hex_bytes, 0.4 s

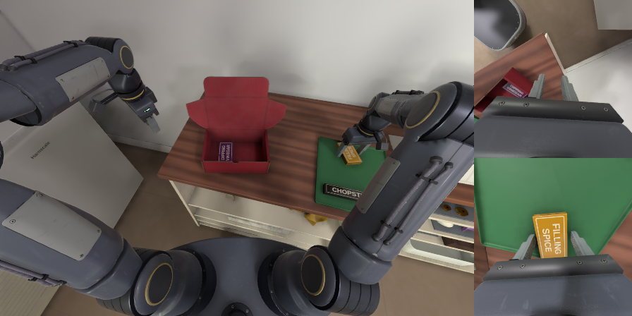R 437 588 437, 0 100 0, -100 0 -9, 72. L -267 424 423, 0 100 9, -70 -7 72, 33. Base. Head 0 55. Camera 1408, 0 82 57, 100 0 0

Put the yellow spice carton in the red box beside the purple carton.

8077FF80B7FC80381C600800800800800800800B31800800800800800
